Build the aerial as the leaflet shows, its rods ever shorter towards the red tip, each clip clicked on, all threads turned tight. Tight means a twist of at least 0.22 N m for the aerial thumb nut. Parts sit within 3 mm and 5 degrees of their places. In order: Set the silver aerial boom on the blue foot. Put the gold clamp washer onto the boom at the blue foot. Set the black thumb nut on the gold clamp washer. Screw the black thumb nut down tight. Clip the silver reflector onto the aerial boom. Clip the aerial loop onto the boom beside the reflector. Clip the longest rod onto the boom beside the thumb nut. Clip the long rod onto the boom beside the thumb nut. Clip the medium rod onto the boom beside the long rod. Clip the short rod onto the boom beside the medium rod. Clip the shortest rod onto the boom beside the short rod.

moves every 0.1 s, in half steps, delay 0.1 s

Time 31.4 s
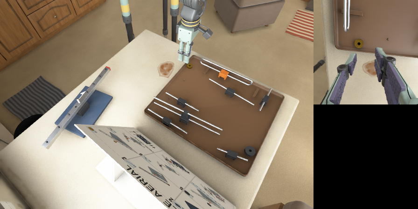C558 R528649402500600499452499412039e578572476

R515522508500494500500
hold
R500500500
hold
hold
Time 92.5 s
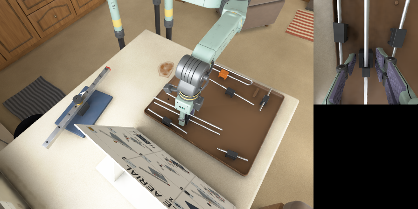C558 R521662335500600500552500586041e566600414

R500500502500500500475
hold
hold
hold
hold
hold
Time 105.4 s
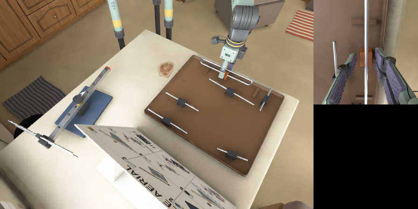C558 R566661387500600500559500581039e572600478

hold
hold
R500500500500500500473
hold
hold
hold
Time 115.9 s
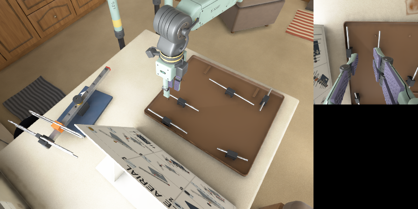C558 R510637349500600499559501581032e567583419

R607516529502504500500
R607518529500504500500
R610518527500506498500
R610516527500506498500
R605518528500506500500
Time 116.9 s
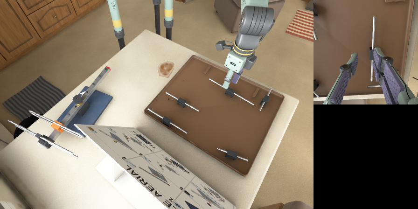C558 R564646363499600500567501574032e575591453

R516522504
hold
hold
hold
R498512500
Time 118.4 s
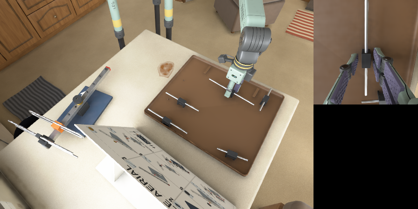C558 R568662364500600500566500575032e575599454

hold
hold
hold
hold
hold
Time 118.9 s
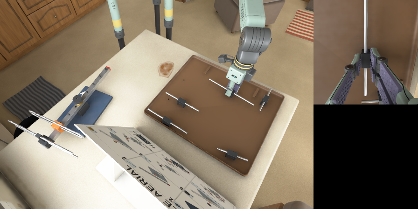C558 R568662364500600500566500575018e575599454

hold
hold
hold
R500476500e500498500
R494454499e502486500
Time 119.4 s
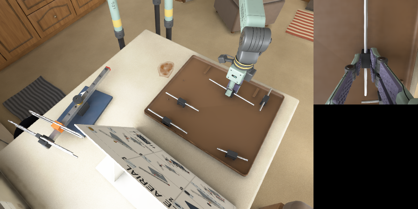C558 R568662364500600500566500575018e575599454

R464444494
R429446486500496500500
R404462481
R394480480500494500500
R386490479500494500500
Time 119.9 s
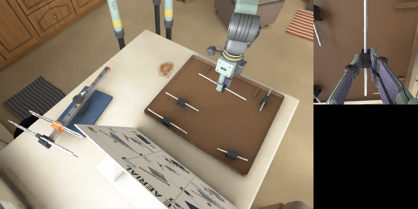C558 R553649361500600500565500576018e575593450

R388492479500494500500
R388492479500494502500
R388492479500494502500
R388494479500494502500
R388492479500494502500
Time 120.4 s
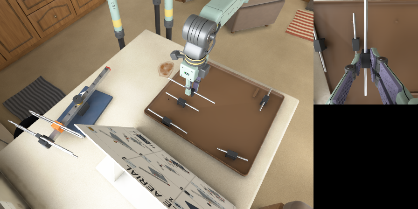C558 R523647355501600500560500580018e573590433

R388492479500494502500e469498416
R388492479500494500500
R390492477500494500500
R388492477500494502500
R386492479500494502500
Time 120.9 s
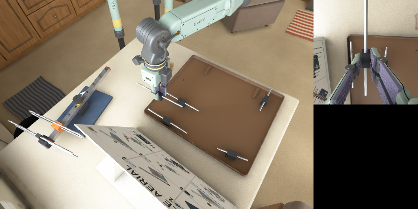C558 R494645350501600500556499583018e564588411

R390492479500494502500
R388490479498494500500
R388492479498494500500
R390492479500494502500
R390492477500494502500
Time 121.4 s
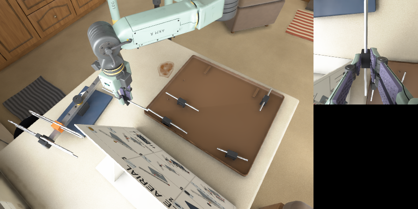C558 R464643344501600500551499586018e545584388

R386490477
R386492479498496500500
R388492479498494502500
R388492479498494502500
R394494480500494502500
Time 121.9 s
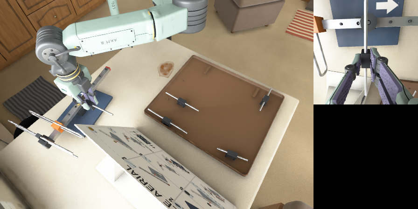C558 R434641339501600500546500589018e521582373

R400500480500494502500
R429516486
R463528492498498500500
R486522496
hold
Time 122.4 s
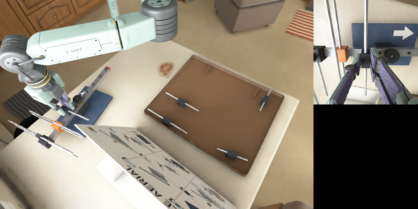C558 R416644335501600500543500590018e501583366

hold
hold
R502506498
R502512498
R502514498
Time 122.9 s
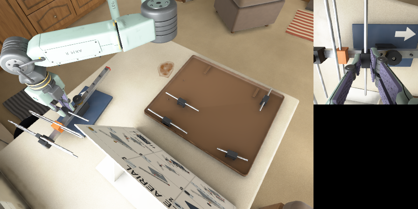C558 R415645335500600500543500590018e500584366

R502512500
R500508500
R500504500
hold
hold
R500510500
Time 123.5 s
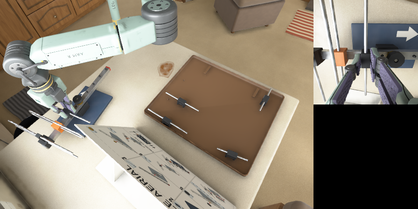C558 R416647335500600500543500590018e500585366

R500520500
R500528500
R500530500
R500532500
hold
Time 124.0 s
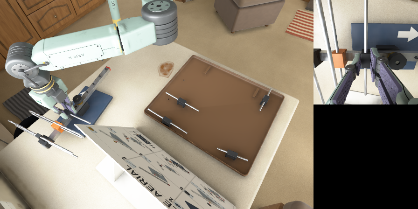C558 R416649335500600499543501590018e500586366

hold
R500522500
R500514500
R500504500
R500498500e502506500
R500496500
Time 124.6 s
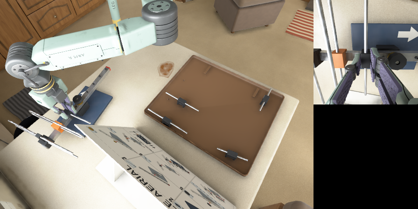C558 R416649335500600499543501590018e501586366

hold
hold
R500498500
R500500500502500500511
hold
hold
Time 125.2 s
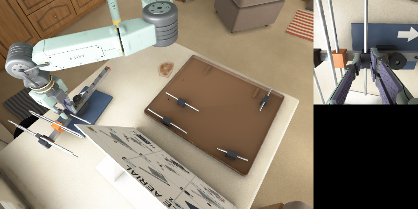C558 R416649335500600500543500590021e501587366

hold
R500496500
R500478500
R506458501
R532444500500502500500
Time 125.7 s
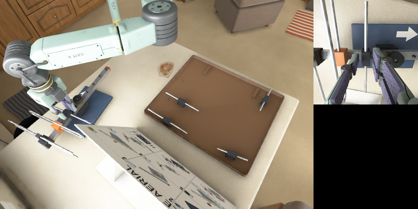C558 R416646335500600500543500590029e501586366

R563442497500504500503
R591460496500506500500
R607484496500506500500
R613502497500506500500
R613510495500506500500
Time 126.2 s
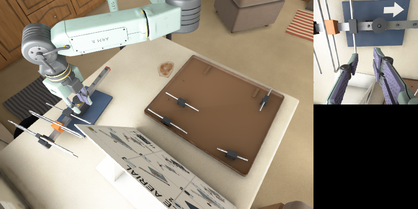C558 R436636334500600499547501588032e516581371

R613514495502506498500
R609516496502506498500
R611516497500506498500
R611518497500508500500
R611518497500506500500
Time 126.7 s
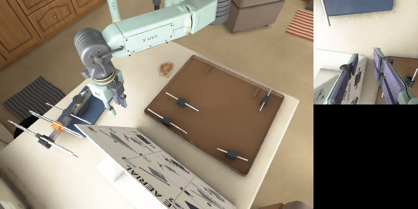C558 R465640333500600499552501585032e538583383

R611518497500506498500
R613518497500506498500
R605518496502506498500
R595520497502506498500
R577522497e530520536
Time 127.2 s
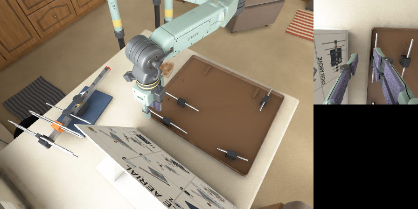C558 R494644332500600500557500582032e554587397

R555528498500504500500
R534530500
R514520500
hold
hold
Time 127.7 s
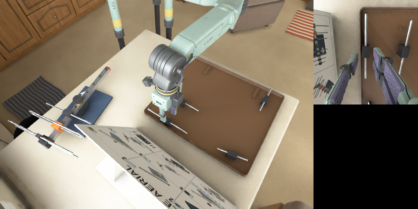C558 R504650332500600500559500581032e560591404

hold
R500512500
R498526500
R498538500
R498544500
R500540500
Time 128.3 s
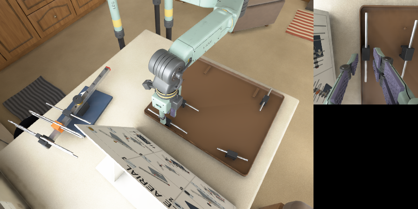C558 R504655332500600500559500581032e559594403

R500532500
R500514500
hold
hold
R500500500500500500476
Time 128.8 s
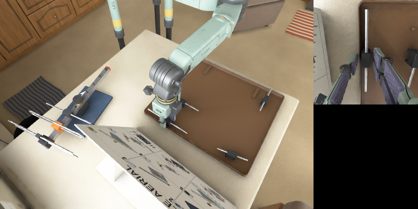C558 R504662332500600500559500581032e559597403

hold
hold
hold
hold
hold
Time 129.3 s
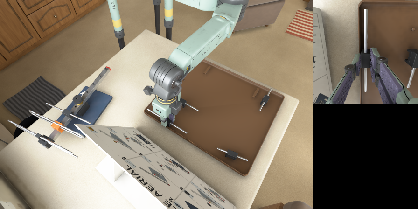C558 R504662332500600500559500581018e559597403

hold
hold
hold
hold
R500478500
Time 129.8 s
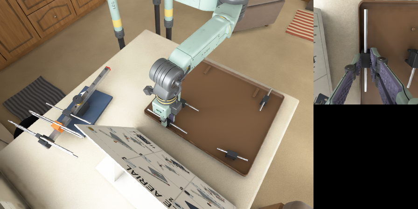C558 R504662332500600500559500581018e559597403

R494456503
R464444514498498500500
R429446526500496500500
R406458533500494500500
R397470536500492500500
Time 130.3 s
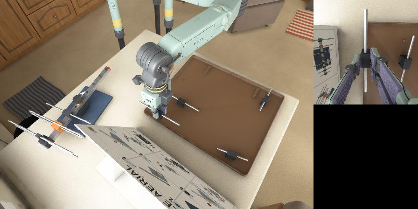C558 R494650336500600500557500582018e558591401

R393478538500492500500
R393480538502494500500
R395484536502494502500
R393484538500492502500e445494449
R395484538500492500500
